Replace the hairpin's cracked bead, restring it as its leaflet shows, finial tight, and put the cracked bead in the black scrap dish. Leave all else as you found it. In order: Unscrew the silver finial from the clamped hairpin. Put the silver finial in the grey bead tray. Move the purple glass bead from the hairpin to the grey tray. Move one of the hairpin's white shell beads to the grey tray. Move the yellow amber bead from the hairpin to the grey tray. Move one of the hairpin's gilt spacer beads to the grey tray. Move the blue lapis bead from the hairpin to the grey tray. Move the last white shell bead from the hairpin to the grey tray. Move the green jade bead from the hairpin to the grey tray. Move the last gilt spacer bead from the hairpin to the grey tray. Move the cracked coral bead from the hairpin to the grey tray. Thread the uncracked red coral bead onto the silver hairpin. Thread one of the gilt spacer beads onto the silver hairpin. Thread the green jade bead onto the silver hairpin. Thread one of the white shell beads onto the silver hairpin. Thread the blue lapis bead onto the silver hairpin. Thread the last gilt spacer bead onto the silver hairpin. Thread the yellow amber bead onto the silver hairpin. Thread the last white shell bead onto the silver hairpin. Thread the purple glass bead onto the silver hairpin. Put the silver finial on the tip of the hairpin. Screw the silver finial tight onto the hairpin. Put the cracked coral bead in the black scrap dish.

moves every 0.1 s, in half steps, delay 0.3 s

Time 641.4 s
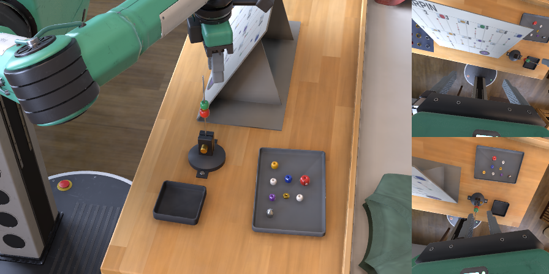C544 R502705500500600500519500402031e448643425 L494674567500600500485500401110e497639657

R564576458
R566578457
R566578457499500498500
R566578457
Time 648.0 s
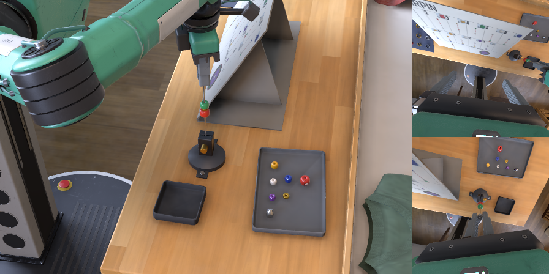C544 R492713506499600500519500402012e448643425 L494674567500600500485500401110e497639657

R498530501502500499518
R497514500
hold
R498498501499500498500
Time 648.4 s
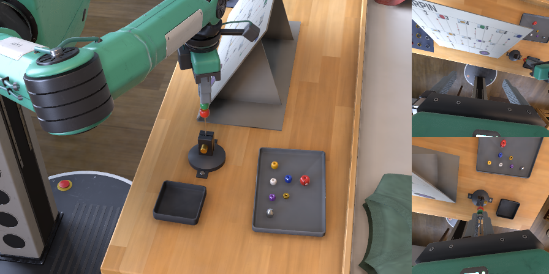C544 R492722506500600500519500402020e451646425 L494674567500600500485500401110e497639657

hold
hold
hold
hold
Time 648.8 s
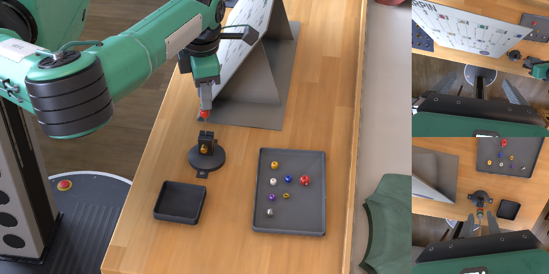C544 R492723506500600500519500402030e451646425 L494674567500600500485500401110e497639657

R497482500
R498464501
R498446501
R497432503
R496428501e483470504
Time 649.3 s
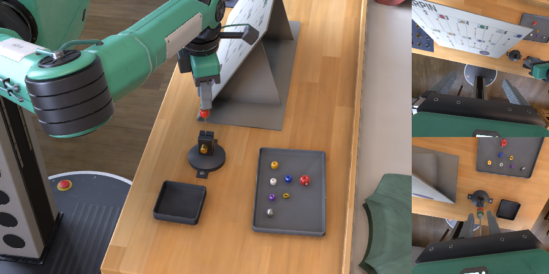C544 R492720506500600500519500402030e450645425 L494674567500600500485500401110e497639657

R500432500
R518452493
R538480483
R557520475
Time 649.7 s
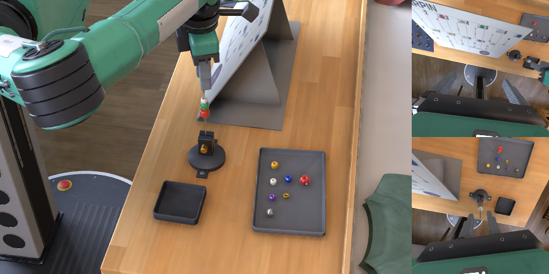C544 R492707506500600500519500402030e446639426 L494674567500600500485500401110e497639657

R568552471
R568570471
R563574472e532534507
R559576473e532534510
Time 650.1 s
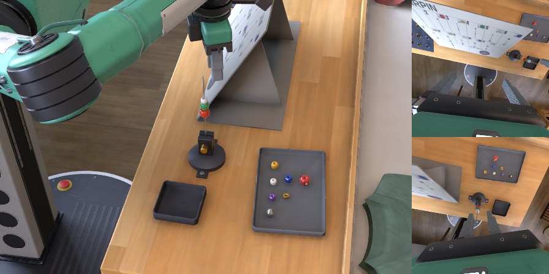C544 R502706502500600500519500402030e449643426 L494674567500600500485500401110e497639657

R557578475e535540510
R559580473e536544511
R559580473e536544514
R557580475e536544517
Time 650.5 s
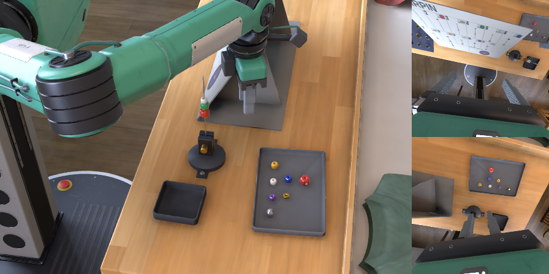C544 R516722496500600500519500402030e456651427 L494674567500600500485500401110e497639657

R553578479
R540576485
R523570490
R510554494
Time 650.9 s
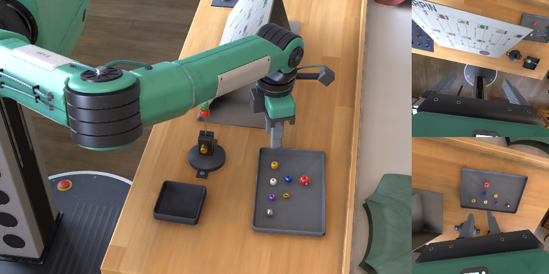C544 R529740491499600500519500402030e463660430 L494674567500600500485500401110e497639657

R503534497
R498516501
hold
hold
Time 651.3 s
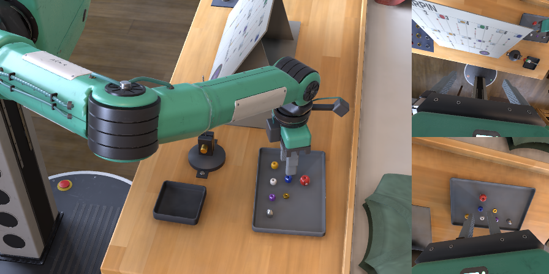C544 R533753488500600500519500402030e466667432 L494674567500600500485500401110e497639657

R498498501
R498500501
R498508501
R498516501
R500524500
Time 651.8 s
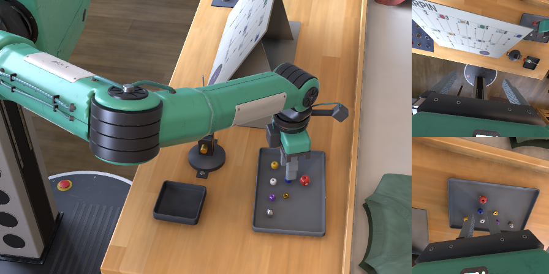C544 R533755489500600500519500402030e466667432 L494674567500600500485500401110e497639657

R500526500
R498520501
R498512501
R498506501
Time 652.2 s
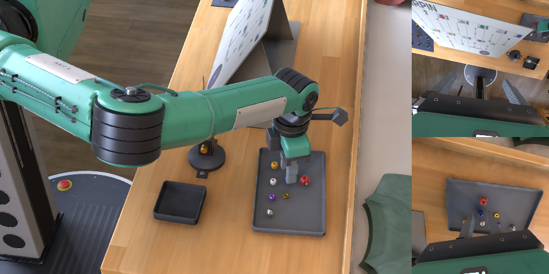C544 R534759489500600500519500402030e467670432 L494674567500600500485500401110e497639657

hold
hold
R497498500500500500480
hold
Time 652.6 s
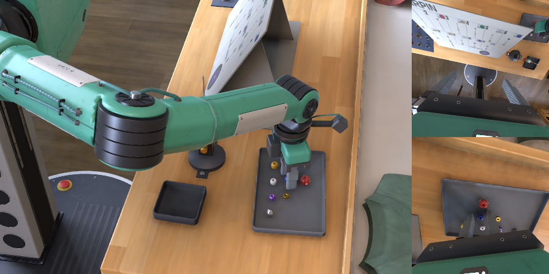C544 R534762489500600500519500402030e468671432 L494674567500600500485500401110e497639657

hold
hold
hold
R498498501500500500496
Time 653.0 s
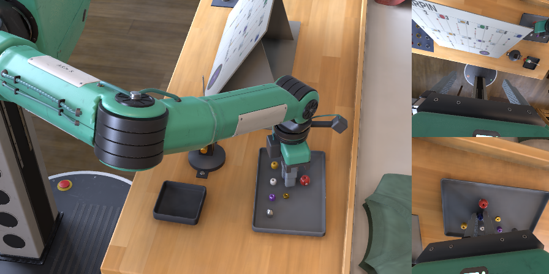C544 R534762489500600500519500402014e468671432 L494674567500600500485500401110e497639657

R498498501500500500505
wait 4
R498490501
R498482501
R498474501
R496464501e501482504
R488444505e492466499
R479426510e485462495
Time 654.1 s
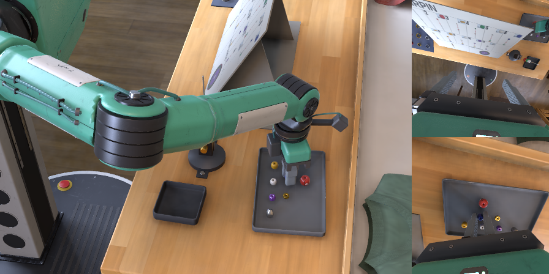C544 R534759489500600500519500402014e467669432 L494674567500600500485500401110e497639657

R465416514
R452410518
R446408520
R444410521
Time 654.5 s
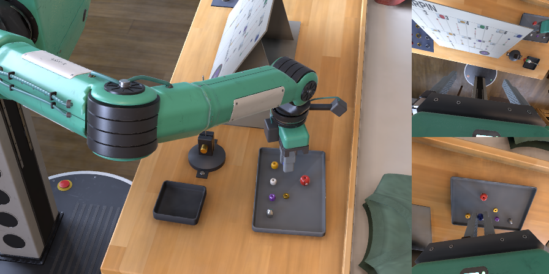C544 R531747490501600500519500402014e463661430 L494674567500600500485500401110e497639658

R444410521
R444410521e472456495
R446408523e472454498
R444410524e473458499
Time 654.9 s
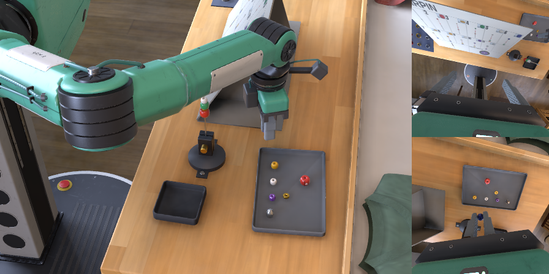C544 R520728494501600500519500402014e456652427 L494674567500600500485500401110e497639657

R438416526e473462499
R434424530e474464501
R429444534e480472501
R431468536e487478503
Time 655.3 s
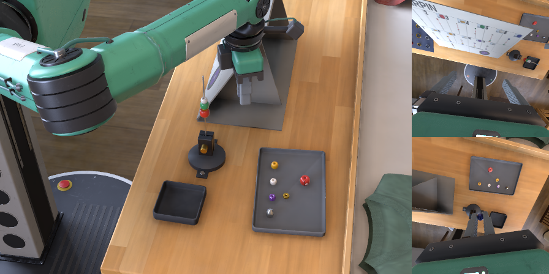C544 R508709498501600500519500402014e449643426 L494674567500600500485500401110e497639657

R450492527
R472508516
R488510508
hold
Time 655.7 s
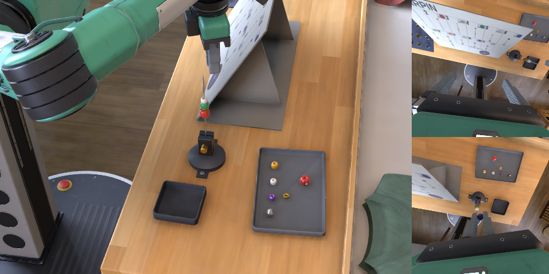C544 R494699505501600500519499402014e445638426 L494674567500600500485500401110e497639658

hold
hold
R498512501
R498526501
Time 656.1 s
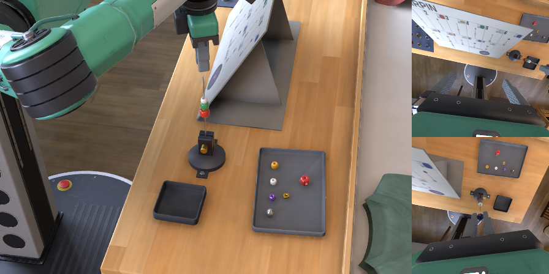C544 R492701506500600500519500402014e445638426 L494674567500600500485500401110e497639657

R498528501
R498520501
R498522501
R498530501
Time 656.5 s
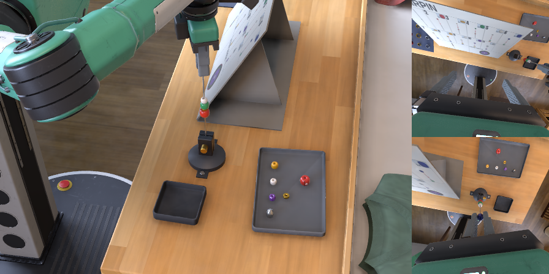C544 R492705506500600500519500402014e446640426 L494674567500600500485500401110e497639658

R498544501
R498554501e514518501
R498548501
R498534501500500500516
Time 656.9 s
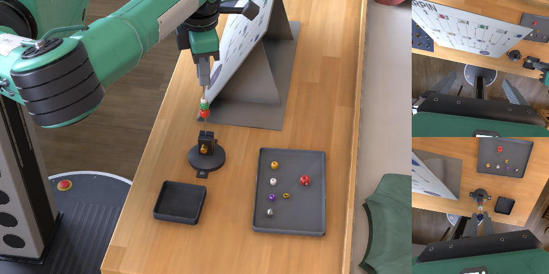C544 R492712506500600500519500402014e448643425 L494674567500600500485500401110e497639658

R498518501
hold
hold
hold
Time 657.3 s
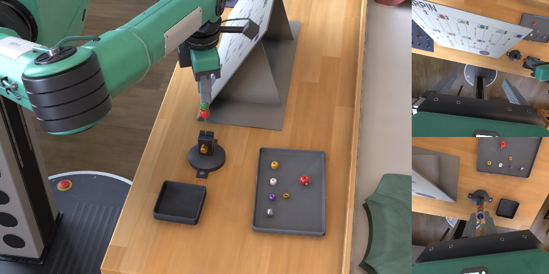C544 R492720506500600500519500402030e450645425 L494674567500600500485500401110e497639657

hold
R497486500
R497470500
R498452501
R498442501
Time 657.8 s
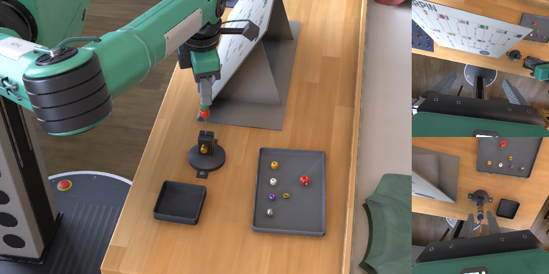C544 R492719506500600500519500402030e450645425 L494674567500600500485500401110e497639657

R497436503
R500438500e485474505
R517450489
R533470474
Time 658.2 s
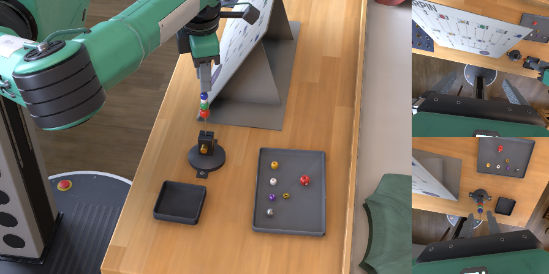C544 R492708506500600500519500402030e447641425 L494674567500600500485500401110e497639657

R550512463
R559554458
R560576456
R559580458e523540496
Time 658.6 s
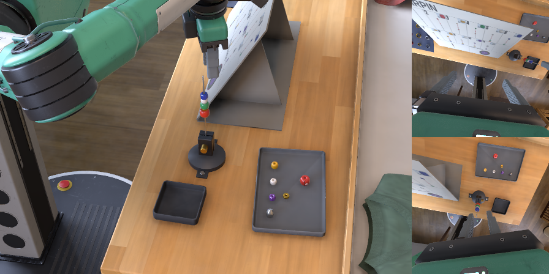C544 R499703501500600500519500402030e446641425 L494674567500600500485500401110e497639657

R557580459e523536499
R557580459
R557580459
R559580458
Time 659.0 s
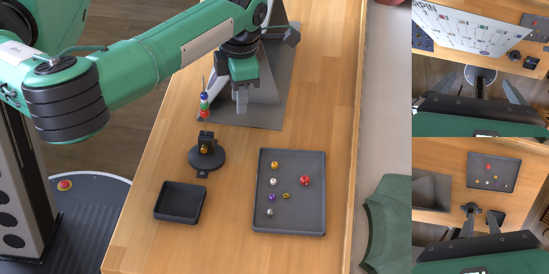C544 R512719492499600500519500402030e450649424 L494674567500600500485500401110e497639657

R557580459
R553580460
R541578471e530540514
R526574481e523530512
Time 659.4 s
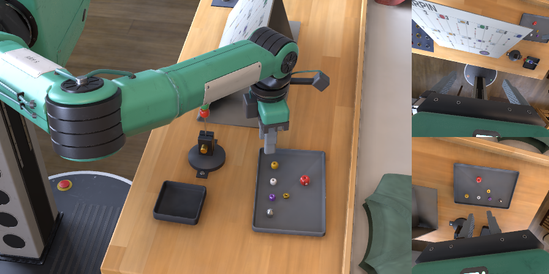C544 R525737483499600500519501402030e456659424 L494674567500600500485500401110e497639657

R512556492e518528508
R504538499e512524505
R500518500499500498500
hold
